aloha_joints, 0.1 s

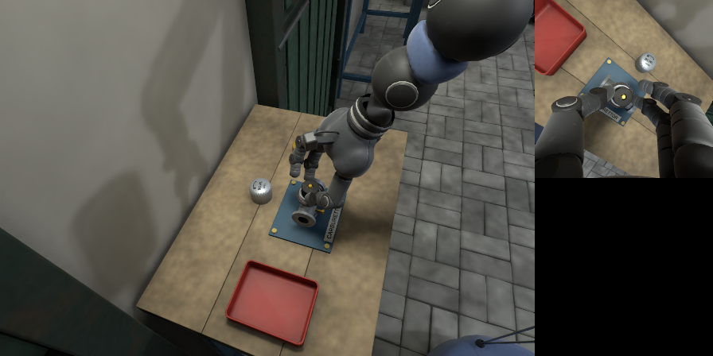R joints 140 24 -126 123 -51 6 -127, 718 -42 111, 41 11 -91, 63 -75 20, 32, tips 0 -26 177, 15 33 178, -15 23 181. Torso joints 512. Camera 589 300 599, 33 -52 -79, -89 -45 -8
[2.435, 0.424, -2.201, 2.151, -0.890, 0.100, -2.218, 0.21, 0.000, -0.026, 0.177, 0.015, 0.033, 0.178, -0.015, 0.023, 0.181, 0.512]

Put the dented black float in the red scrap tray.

[2.451, 0.430, -2.191, 2.142, -0.900, 0.126, -2.224, 0.11, 0.000, -0.021, 0.176, 0.015, 0.033, 0.178, -0.015, 0.016, 0.180, 0.512]
